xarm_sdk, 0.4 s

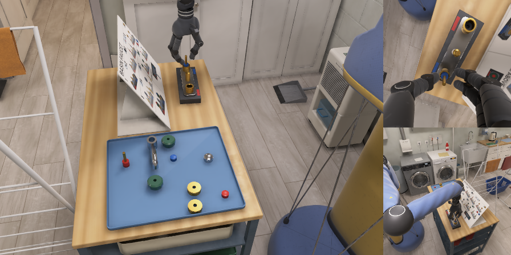R 498 -662 112, 0 0 -100, 99 14 0, 32, tips 0 -28 177, 15 26 178, -15 26 178. Camera 881 474 837, -25 -68 -69, -94 34 0
arm.set_servo_cartesian([498.3, -661.9, 112.0, 179.9, 0.2, 97.9])
arm.set_gripper_position(179)
arm.move_thumb(0.0, -28.2, 176.9)
arm.move_index(15.2, 26.4, 178.3)
arm.move_middle(-15.2, 26.4, 178.3)

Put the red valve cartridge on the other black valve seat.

arm.set_servo_cartesian([530.1, -578.2, 120.9, 180.3, 0.1, 98.0])
arm.move_thumb(0.0, -28.4, 176.8)
arm.move_index(15.2, 26.8, 178.3)
arm.move_middle(-15.2, 26.7, 178.2)
